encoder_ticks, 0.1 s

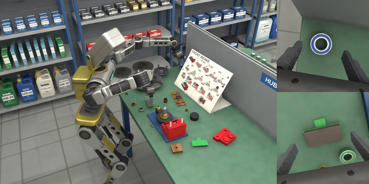R joints 112 -6 -114 96 -69 64 73, 337 88 53, 1 0 -100, 33 -94 0, 104. L joints 97 61 -107 47 96 -63 12, 553 598 74, 34 16 -93, 43 -90 0, 78. Torso joints 377. Base. Camera 508 -1359 1149, -14 80 -58, 99 13 -5
3318,1984,756,3138,1260,2776,2874,104,3150,2741,828,2587,3135,1335,2188,78,377,0,0,2048

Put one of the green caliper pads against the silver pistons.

3288,1975,734,3129,1241,2754,2870,104,3150,2741,829,2587,3135,1335,2189,78,377,0,0,2048
